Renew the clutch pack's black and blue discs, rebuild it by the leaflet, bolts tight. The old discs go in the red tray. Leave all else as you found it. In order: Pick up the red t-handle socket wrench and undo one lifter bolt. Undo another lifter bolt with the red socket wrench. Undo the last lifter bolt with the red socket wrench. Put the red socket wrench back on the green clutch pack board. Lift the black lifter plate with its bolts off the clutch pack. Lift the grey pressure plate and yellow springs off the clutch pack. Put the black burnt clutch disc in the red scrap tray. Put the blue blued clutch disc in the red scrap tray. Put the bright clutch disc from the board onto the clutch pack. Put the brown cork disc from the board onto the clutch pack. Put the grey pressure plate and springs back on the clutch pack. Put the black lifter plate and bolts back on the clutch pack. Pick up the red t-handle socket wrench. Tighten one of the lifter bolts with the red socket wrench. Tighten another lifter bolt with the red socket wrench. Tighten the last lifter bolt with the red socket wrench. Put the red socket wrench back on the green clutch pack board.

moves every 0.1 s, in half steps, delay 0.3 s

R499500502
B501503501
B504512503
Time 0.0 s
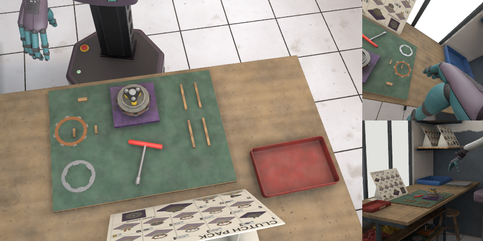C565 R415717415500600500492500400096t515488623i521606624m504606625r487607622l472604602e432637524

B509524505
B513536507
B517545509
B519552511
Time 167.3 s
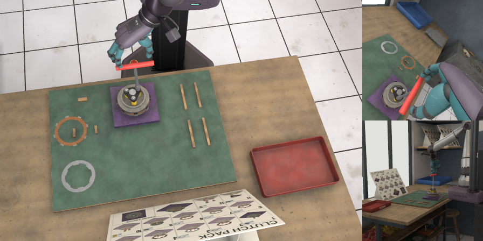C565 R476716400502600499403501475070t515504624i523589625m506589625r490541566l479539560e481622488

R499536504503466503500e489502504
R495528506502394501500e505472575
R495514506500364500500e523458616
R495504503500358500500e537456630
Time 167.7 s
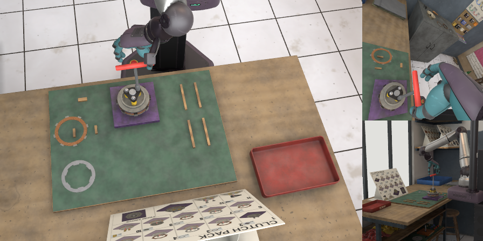C565 R477719399500600499405500532070t515504624i523589625m506589625r490541566l479539560e474630468

R496502502500360500500
R497500500500366500500e571468609
R497500500499374502500
R498500499499382502500e483502567
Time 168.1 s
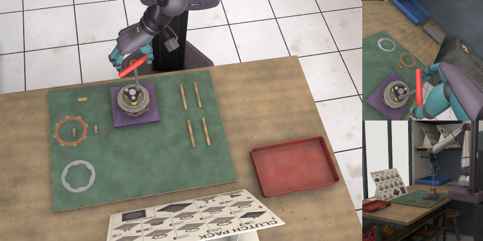C565 R476722400501600500411501454070t516504624i523589625m506589625r490541566l479539560e477623487

R495498496496386502500
R494494495496386499500e327560551
R494492495494386498500e302588543
R497492495496386499500e305610527
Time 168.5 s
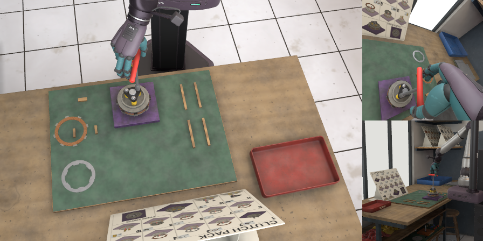C565 R476723400500600502461502408070t515504624i523589625m506589625r490541566l479539560e477623499

R500496494496386499500e317628506
R501498496498380499500e325654481
R503500497498374499500
R503500497498366499500
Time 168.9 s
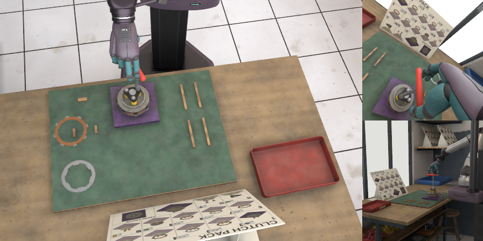C565 R475722399500600501523501403070t515504624i523589625m506589625r490541566l479539560e446638504

R504500498498360499500
R504500498498374499500
R506502500498416499500
R504500501500458500500
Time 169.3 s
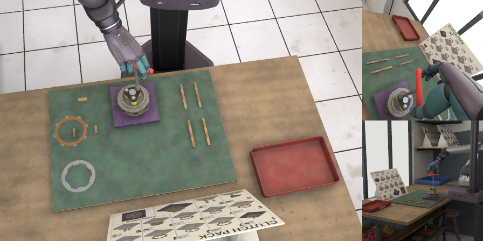C565 R475722398500600500576500435070t515504624i523589625m506589625r490541566l479539560e427658499

hold
hold
hold
R499492502500546500500
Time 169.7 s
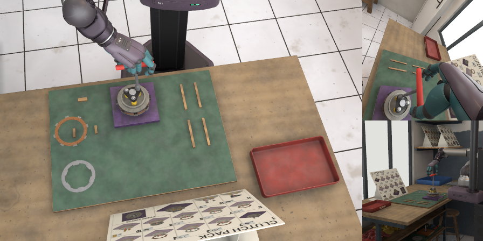C565 R476722398501600500597499476070t515504624i523589625m506589625r490541566l479539560e420674485

R497482503500594500500e529418590
R496476507500628500500e563370615
R498474509500638500500e605338609
R499478507500634500500e644324587
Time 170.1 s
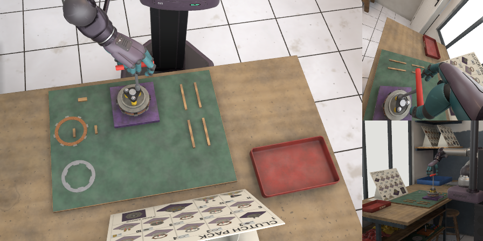C565 R476722397500600500594500466070t515504624i523589625m506589625r490541566l479539560e421673486

R500480506498630499500e664336559
R500484506497624500500e673360533
R500490506497620500500e677384510
R500496506497618500500e683402487
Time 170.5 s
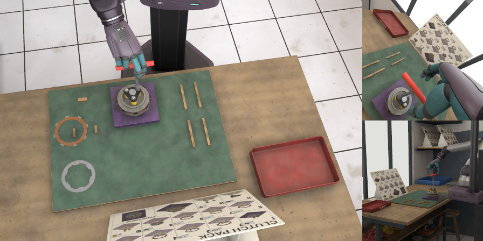C565 R475717399500600501537501407070t515504624i523589625m506589625r490541566l479539560e441642505

R502498504498608499500
R503500503498594499500
R503498503500582500500e648464460
R502496504499576502500
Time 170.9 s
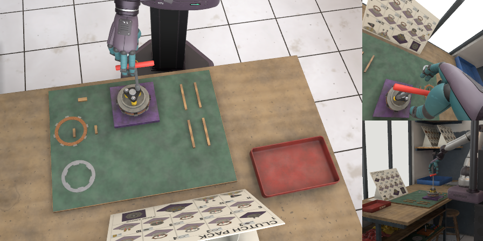C565 R475716399500600501472501404070t515504624i523589625m506589625r490541566l479539560e470625505

R500494503499580502500
R500494503499588502500
R500498503500596500500e432518422
R500500503500610500500
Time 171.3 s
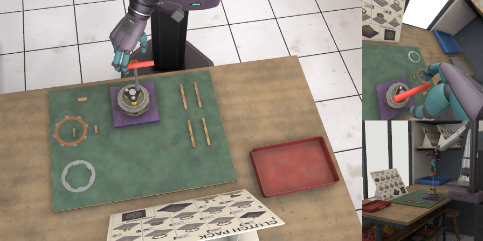C565 R476716400500600501436501423070t515504624i523589625m506589625r490541566l479539560e488620500

R502502501502626501500e426540373
R504508501502640501500
R507518501503646503500e453560351
R506530502503592503500
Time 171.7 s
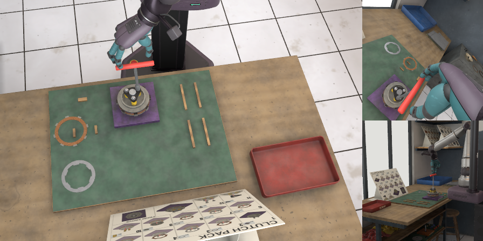C565 R476716400502600499405501468070t515504624i523589625m506589625r490541566l479539560e482622490

R502538504503500503500
R496532505503418500500e499482548
R495518506501372498500e513462602
R493508505500358500500e525458626
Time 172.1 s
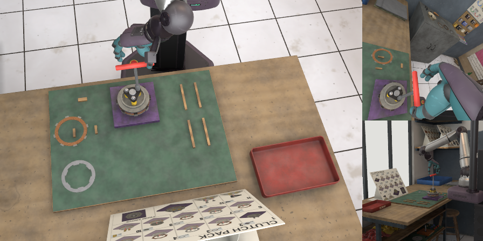C565 R477719399500600499406500534070t515504624i523589625m506589625r490541566l479539560e474630469

R496502502500358500500e541460628
R499502502499364502500e564466616
R497500500499374502500
R497500500499382502500
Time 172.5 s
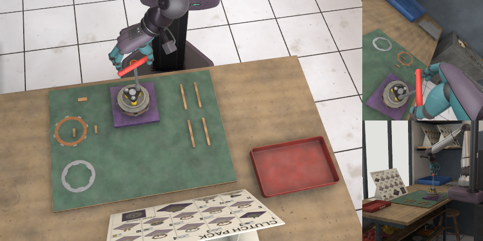C565 R476722400501600500408501460070t515504624i523589625m506589625r490541566l479539560e476624485

R497498497497386500500e427518559
R495496496496388499500e354546553
R494494495496388499500e311576548
R494494495496388499500e303604536
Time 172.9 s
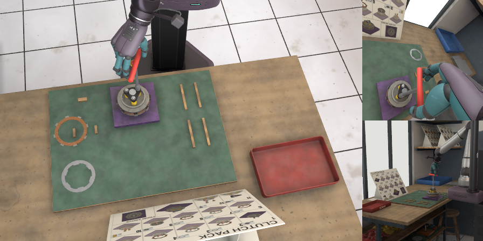C565 R476723400500600502447502415070t515504624i523589625m506589625r490541566l479539560e482621496

R497494495496386499500e316622518
R500496494497382497500e325642494
R503498497498376499500
R504500495498372499500
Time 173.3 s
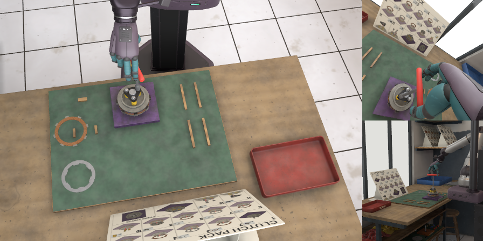C565 R475722399500600501507501400070t515504624i523589625m506589625r490541566l479539560e457631504

R505500497498364499500
R504502498498362499500
R506502500498392499500
hold
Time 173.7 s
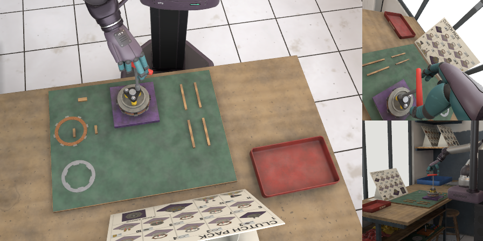C565 R475722398500600501569501428070t515504624i523589625m506589625r490541566l479539560e430655500

R503498503500474500500
hold
hold
hold
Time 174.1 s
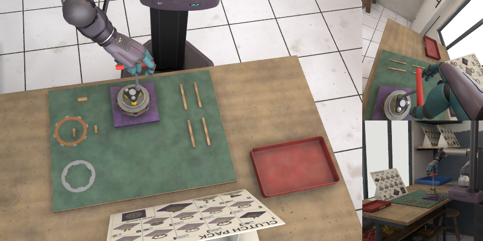C565 R476722398501600500597499476070t515504624i523589625m506589625r490541566l479539560e420674485

R499492502502548501500e507468545
R497484503502594501500e526420590
R496476507500628500500e559372617
R498476509497638500500e602336612
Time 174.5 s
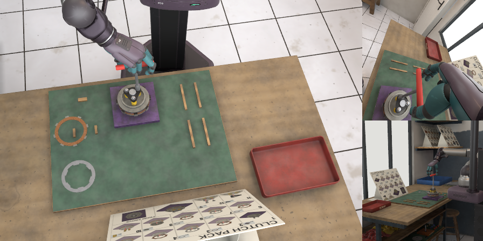C565 R476722398501600500597499476070t515504624i523589625m506589625r490541566l479539560e420674484

R499478507497634500500e645320588
R500480506498626499500e671330560
R500484506498620499500e680354534
R500490506498618499500e683380510
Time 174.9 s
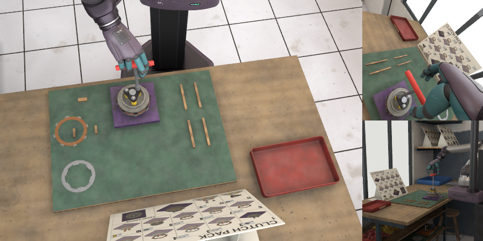C565 R475718398500600501553501415070t515504624i523589625m506589625r490541566l479539560e434650503

R502494507500616500500e679404489
R503498505499608502500e677424473
R503500503499596502500
R502500501499584502500
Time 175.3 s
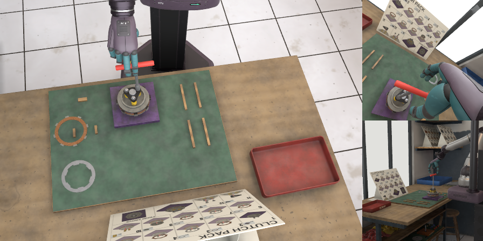C565 R475716399500600501496501400070t515504624i523589625m506589625r490541566l479539560e455632507

R500496503497578500500
R500494503497578500500
R500494503497586500500
R500498503500592500500e434516429
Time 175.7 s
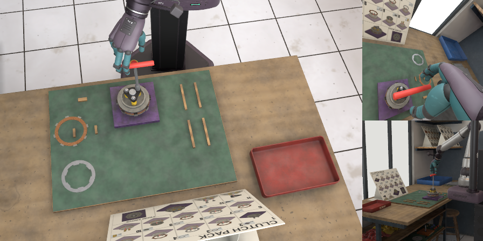C565 R475717399500600501446501416070t515504624i523589625m506589625r490541566l479539560e483621502

R500500503500604500500
R503500503502622501500e425538377
R504506501502636501500
R507516501504646501500e450558348
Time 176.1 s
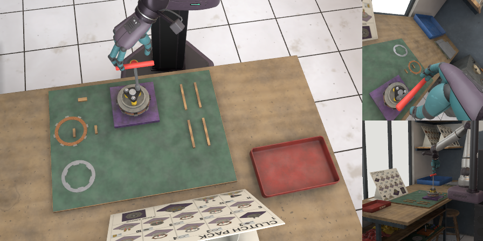C565 R476716400501600500413501451070t515504624i523589625m506589625r490541566l479539560e485621494

R504528501504606501500e467550384
R502536504503520503500e482520456
R498534506502434501500e496488536
R496520507500378500500e511464596
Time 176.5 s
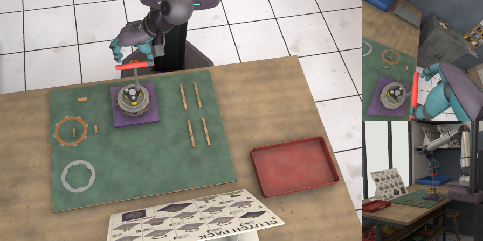C565 R476717399501600499403501523070t515504624i523589625m506589625r490541566l479539560e475627474

R493508505500360500500e526458624
R496502502500358500500e540460630
R497502500502362501500e563464621
R497500500499372502500
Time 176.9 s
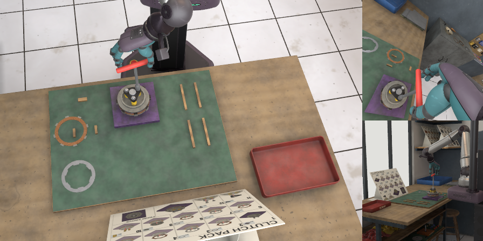C565 R476722400501600500400501493070t515504624i523589625m506589625r490541566l479539560e473628474

R497500500499380502500
R497500497497386500500e446512562
R495498496496388499500e367540553
R494494495496390499500e318570549
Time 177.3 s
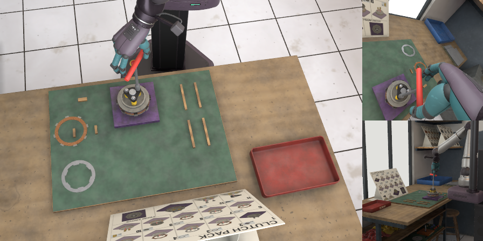C565 R476722400501600502438502422070t515504624i523589625m506589625r490541566l479539560e482621496

R494492495496388499500e303596539
R497494495496386499500e313616521
R498498496496384499500e323636500
R501498496497378497500
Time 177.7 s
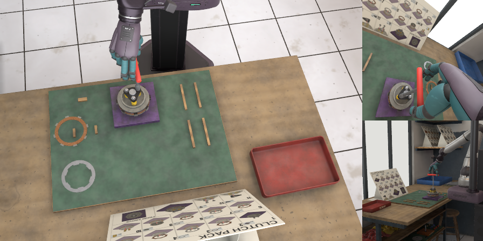C565 R475722399500600502496502400070t515504624i523589625m506589625r490541566l479539560e459630503

R504500495498374499500
R505500497498366499500
R505502497500358500500
R506502500500352500500
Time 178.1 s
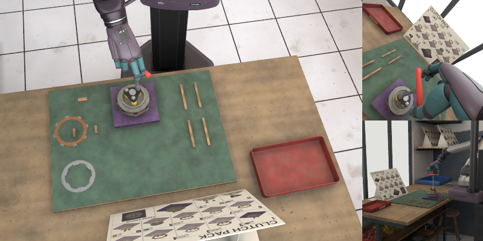C565 R475722398500600500551500414070t515504624i523589625m506589625r490541566l479539560e437647503

R507500501500350500500
R507500501500382500500e508564376
R506498502500428500500
hold
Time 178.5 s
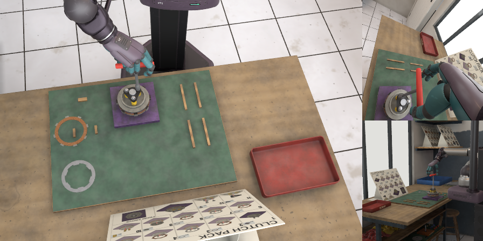C565 R476722398500600500597500476070t515504624i523589625m506589625r490541566l479539560e421672487

R502496504502490501500
R500498503
hold
hold
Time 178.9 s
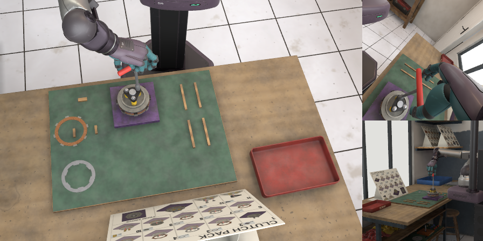C565 R476722398501600499598500517070t515504624i523589625m506589625r490541566l479539560e421680472

R502498501500518500500
R502492501500536500500
R500476503500546500500
R500458503500546500500
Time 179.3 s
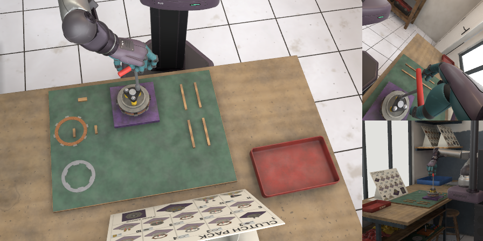C565 R476722398500600500598500518070t515504624i523589625m506589625r490541566l479539560e422680472

R503446503500538500500
R503446503500530500500
R503460503
hold
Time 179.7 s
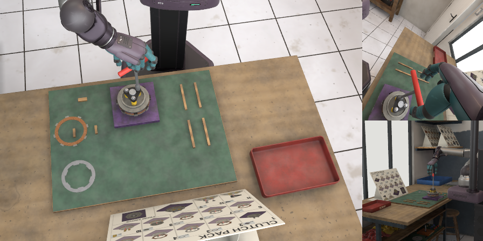C565 R476718398500600500600500494070t515504624i523589625m506589625r490541566l479539560e421676478

hold
hold
hold
hold
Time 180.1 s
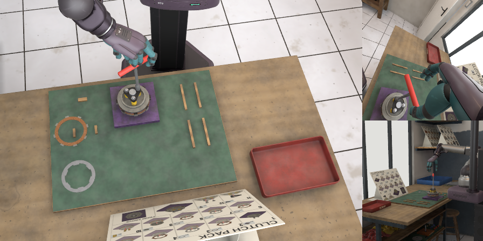C565 R476712398500600501599500484070t515504624i523589625m506589625r490541566l479539560e422671481

Rt499498500i499503500m500495499
Rt500493500i497508500m499479491
Rt500488500i494513500m499459470
Rt500487499i493513498m500462456
Rt500491498m501478461
hold
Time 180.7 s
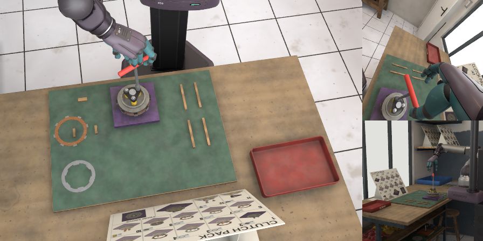C565 R476712398500600501599500484070t515500624i522595626m505574620r490541566l479539560e422671482

Rm501499492
Rt500499500
Rm500500499
R500498503500502500500t500504501i500496501
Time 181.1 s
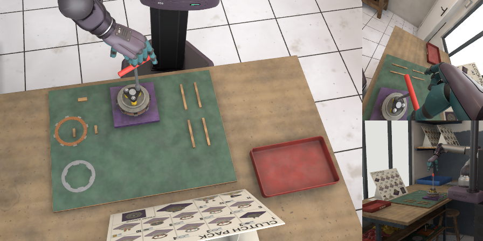C565 R476712398500600501599500484070t515489623i515605624m506543576r490541566l479539560e422671482

R489498509509516495500t500516501i500483499
R476500519523538488500i500483497
R463500529536558478500t500513496i500486492e491498548
R456502536546570473500t500510490i501487484e490500562
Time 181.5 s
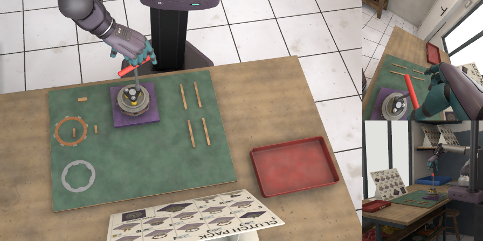C565 R476712398501600502598499482062t515493624i515599625m506543574r490541566l479539560e422671482

R456504536547576466500t501512484i501489487
R458510535542576459500t501510486i501490492
R460516532536576451500t501511491i501491498
R466520529528576445500t501510497i501495500
